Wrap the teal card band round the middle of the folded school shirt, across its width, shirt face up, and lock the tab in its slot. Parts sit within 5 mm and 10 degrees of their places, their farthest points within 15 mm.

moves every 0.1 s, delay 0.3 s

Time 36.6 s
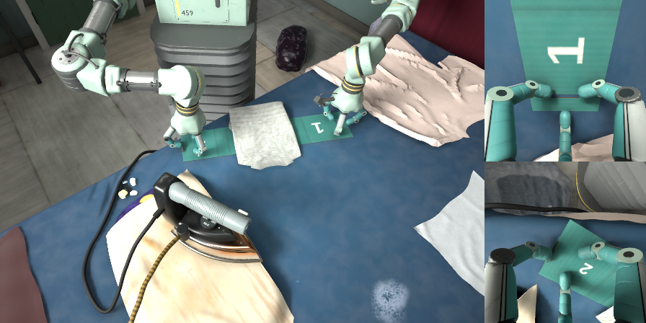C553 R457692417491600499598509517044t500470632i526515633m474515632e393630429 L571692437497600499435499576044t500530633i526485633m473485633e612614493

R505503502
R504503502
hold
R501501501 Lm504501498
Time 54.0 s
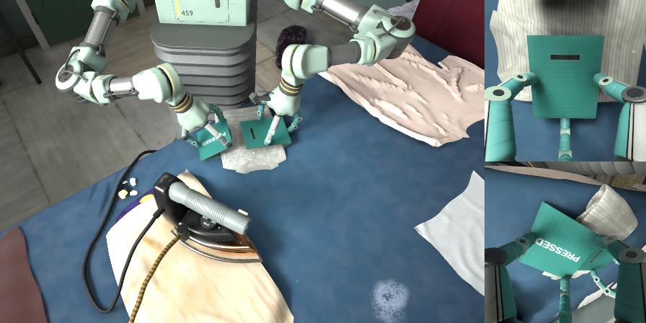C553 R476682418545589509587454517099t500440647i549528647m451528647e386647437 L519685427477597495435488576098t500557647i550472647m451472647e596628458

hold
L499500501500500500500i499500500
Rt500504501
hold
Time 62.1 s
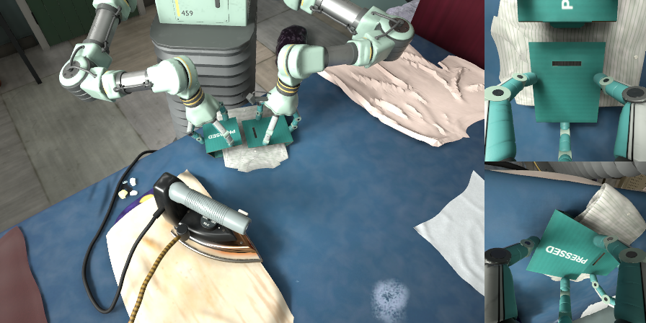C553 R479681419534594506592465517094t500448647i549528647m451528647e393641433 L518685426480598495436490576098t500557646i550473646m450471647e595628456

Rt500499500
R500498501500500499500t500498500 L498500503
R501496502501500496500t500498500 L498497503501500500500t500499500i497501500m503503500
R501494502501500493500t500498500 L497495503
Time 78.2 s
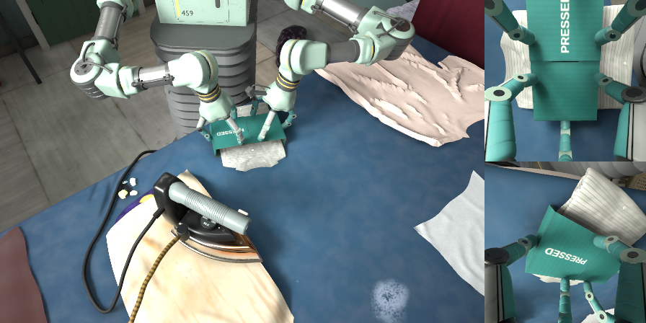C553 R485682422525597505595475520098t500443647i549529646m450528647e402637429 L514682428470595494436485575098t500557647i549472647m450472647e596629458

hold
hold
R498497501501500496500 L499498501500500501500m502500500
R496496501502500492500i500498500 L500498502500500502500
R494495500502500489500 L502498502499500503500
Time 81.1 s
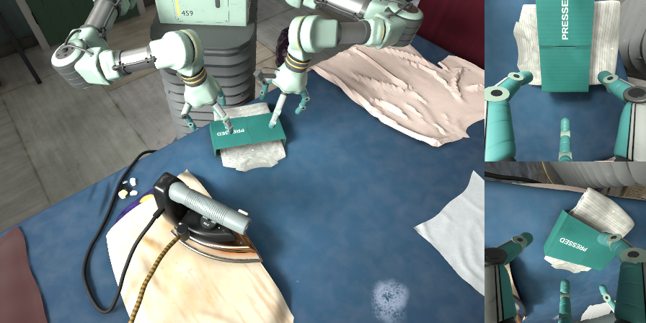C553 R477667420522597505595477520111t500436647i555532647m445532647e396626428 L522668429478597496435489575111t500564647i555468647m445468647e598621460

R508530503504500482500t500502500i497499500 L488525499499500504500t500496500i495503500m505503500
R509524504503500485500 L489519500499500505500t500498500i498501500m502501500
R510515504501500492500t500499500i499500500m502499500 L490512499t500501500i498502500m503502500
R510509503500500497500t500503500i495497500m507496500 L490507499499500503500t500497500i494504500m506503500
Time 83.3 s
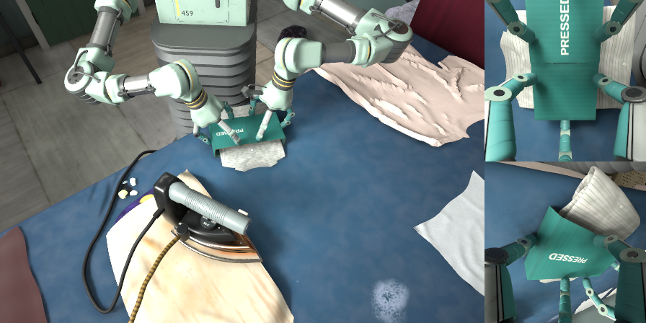C553 R484683422542591508589458519098t500442646i549528646m451528647e393646434 L513681428474596495435487575099t500556647i549472647m449471646e593629455

Rt500505500 Lm508505500
Rt500505501 Lm509505500
Rt500506501
Rt500507501 Lm510506500
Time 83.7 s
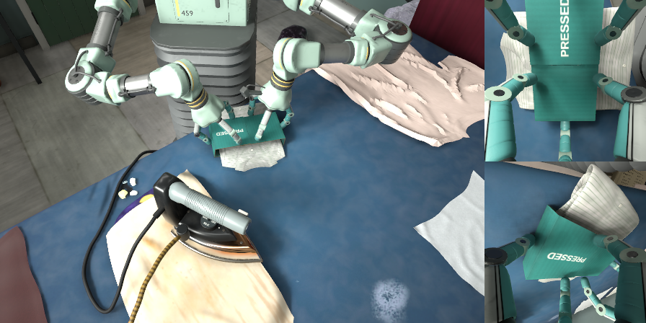C553 R484683422542590508589457518099t500440646i549528646m451528647e394646434 L512681428474597495435487575100t500556647i549472647m448470646e593629454

R500499502500500499500
R498498501501500496500t500508500 L500498501500500501500m511506501
R495497500501500494500 L504497502499500502500
R492496500t500508500 L508497503499500503500
R489493500500500497500t500505500i502502500m498501500 L511496504t500503500i502499500m509505501
R489485500499500503500 L513490504m506504500
R489475500498500508500t500499500i503502500m496502500 L513480504500500499500t500504500i504498500m501501500
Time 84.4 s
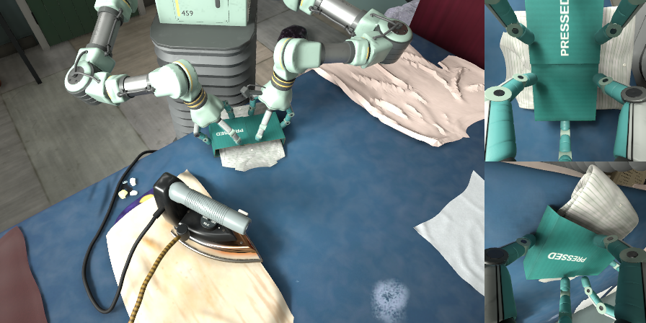C553 R484683422543590509588456518098t500442647i549528646m451528647e393647435 L513681428474596495435487575098t500556647i549472647m449471647e593629454

R488462499498500512500t500494500i503502500 L513466503501500498500t500503500i503498500m493496500
R488451499497500513500t500493500 L513453503501500497500t500501500i501499500m492495500
R487442498497500514500t500492500i504502500m496502500 L515443504501500497500t500504500i503498500m490494500
R486437499497500513500t500496500i502501500m498501500 L516436504501500496500t500502500i502499500m495497499
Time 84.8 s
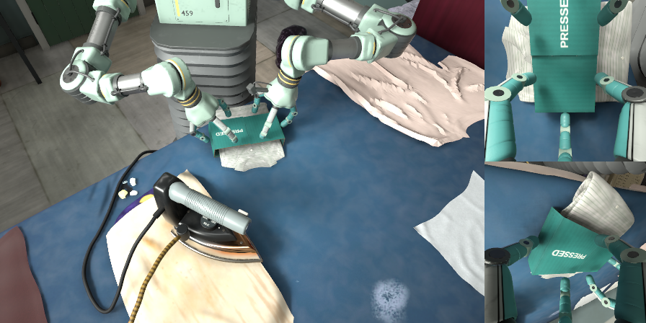C553 R481679421543590508588456518099t500446647i551530646m449529647e390645435 L516679428472596494436486575096t500559647i551471647m457475647e597627459

R485434499498500512500t500494500i504502500m495503500 L517434505t500505500i505497500m493496500
R485434499499500509500t500498500i502501500m498501500 L516434505501500496500t500502500i502498500m497498500
R486439499499500507500t500495500i505503500m495503500 L514442505t500506500i505497500m494497500
R488448499499500505500t500496500 L511451505501501497500
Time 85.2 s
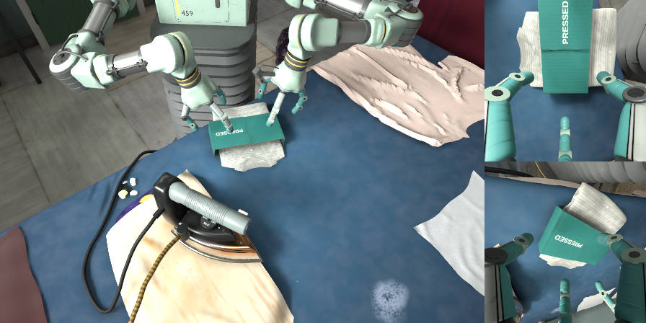C553 R477665420530595506593469519110t500437647i555532647m445531647e393628429 L521664429475597495435487575109t500563647i554469647m447469647e598619460

R492464500 L507467504
L503481503500500498500
hold
hold
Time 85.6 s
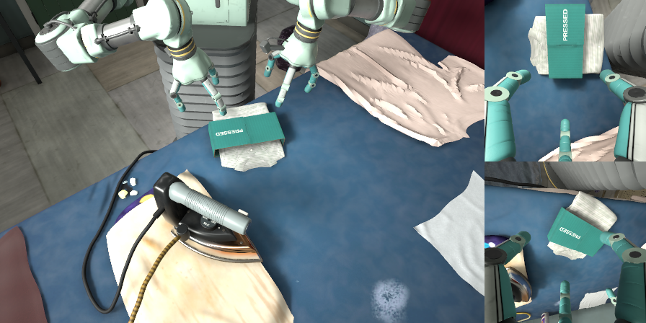C553 R473646419522597504595478520120t500432647i559534647m441534647e394610427 L526646430478598496435489575120t500568647i559466647m441466647e599610460

L499498501
hold
hold
hold
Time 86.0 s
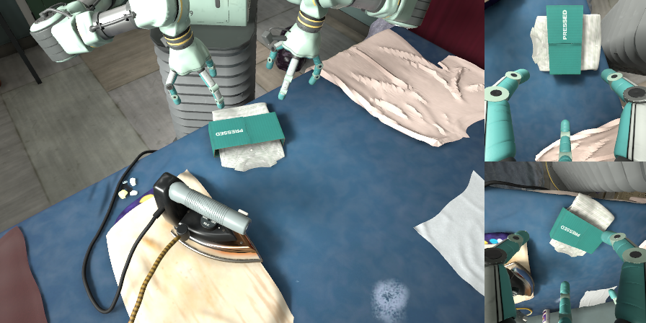C553 R472642419521598504596479520123t500431647i560535647m440534647e394606428 L527642430480598496435490575122t500570647i560466647m440466647e599608459

hold
hold
hold
hold
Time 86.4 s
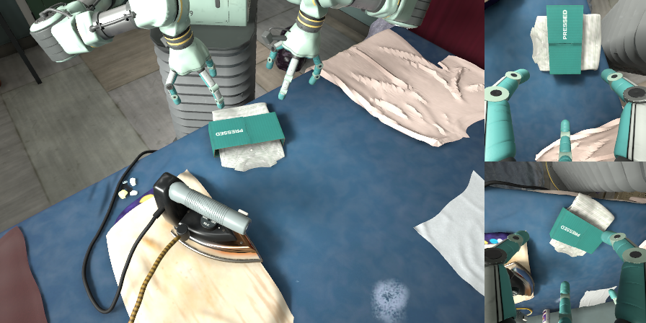C553 R472642419521598504596479520123t500431647i560535647m440534647e394606428 L527642430480598496435490575122t500570647i560466647m440466647e599608459

hold
hold
hold
hold
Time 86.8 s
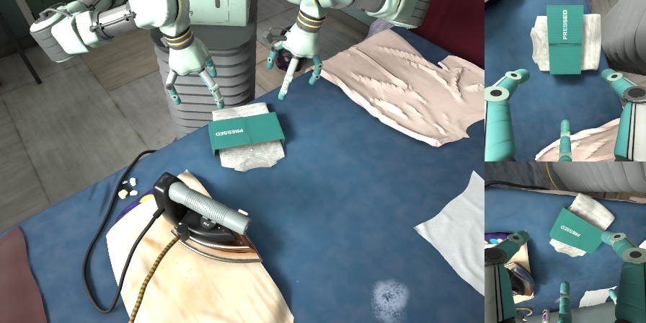C553 R472642419521598504596479520123t500431647i560535647m440534647e394606428 L527642430480598496435490575122t500570647i560466647m440466647e599608459

done
